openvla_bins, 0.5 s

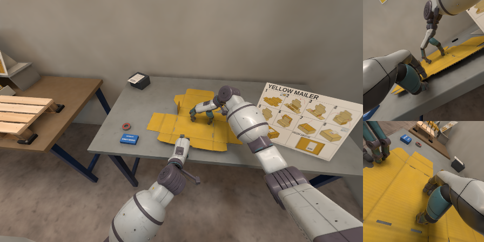R 123 0 897, 0 65 76, -95 -24 20, 76, tips 19 9 153, 28 107 154, 5 104 154. L 17 139 768, 8 14 99, -12 98 -13, 16, tips 22 -41 153, 30 -77 155, 6 -77 155. Base. Head 3 49. Camera 1498, 0 -66 -75

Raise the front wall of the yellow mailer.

128 128 128 128 128 128 155 128 128 128 128 128 128 128 128 128 129 120 133 128 128 128 53 128 130 128 128 128 128 128 132 127 128 128 128 128 128
